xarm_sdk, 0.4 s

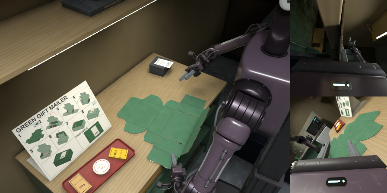R 449 -311 162, 26 95 -18, 66 -31 -68, 50. L 309 109 4, 57 -82 0, 0 0 100, 3. Base. Camera 64 793 1076, 37 -63 -68, -87 -50 -1
right.set_servo_cartesian([449.0, -310.7, 162.2, -104.7, -45.3, -4.9])
right.set_gripper_position(386)
left.set_servo_cartesian([308.8, 108.5, 3.7, 89.9, -0.1, 34.6])
left.set_gripper_position(20)
base.move(0.0, 0.0, 0.0)

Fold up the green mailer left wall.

right.set_servo_cartesian([449.0, -310.6, 162.3, -104.8, -45.3, -4.9])
left.set_servo_cartesian([312.4, 109.2, 25.7, 95.7, 9.3, 35.1])
left.set_gripper_position(1)
base.move(0.1, 0.0, 0.0)
